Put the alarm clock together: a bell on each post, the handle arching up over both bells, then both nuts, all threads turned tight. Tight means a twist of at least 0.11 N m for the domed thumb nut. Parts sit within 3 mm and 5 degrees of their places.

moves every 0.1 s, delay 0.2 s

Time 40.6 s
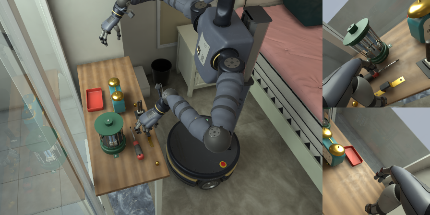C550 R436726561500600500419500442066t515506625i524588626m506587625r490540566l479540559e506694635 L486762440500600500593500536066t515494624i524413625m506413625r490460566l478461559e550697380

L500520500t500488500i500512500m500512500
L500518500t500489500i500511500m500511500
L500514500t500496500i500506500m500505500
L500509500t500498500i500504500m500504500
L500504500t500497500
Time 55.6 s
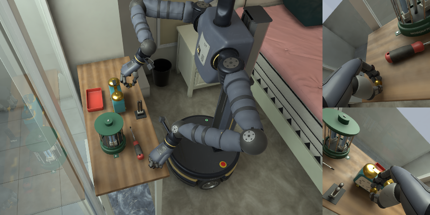C550 R464742493500600501404500471010t516534624i524559625m506559625r491541560l479541554e473687581 L497778402500600500582500558010t515466625i524442625m506440626r490459559l479460554e579694376

R479486512499482499500
R478487513499482500500
R478488513500482500500e507494520
R478488512500482500500
R479489512500482500500
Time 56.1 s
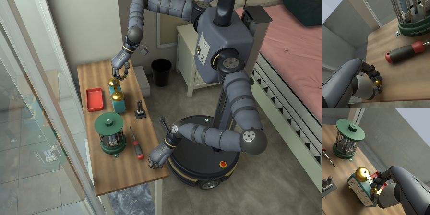C550 R454734498500600500420500441010t516534624i524559625m506559625r491541560l479541554e477685596 L497778402500600500581500558010t515466625i524442625m506440626r490459559l479460554e579694376

R481494511500483500500
R484502510499486500500
R489510506499490501500
R494518503
R497518502
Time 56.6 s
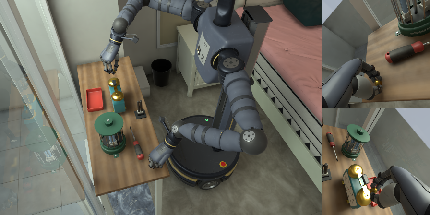C550 R442730505500600500444500417010t516534624i524559625m506559625r491541560l479541554e479685602 L497778402500600500582500558010t515466625i524442625m506440626r490459559l479460554e579694376

Rt499506498m500497499r499501499
hold
R501500500
hold
R500504500
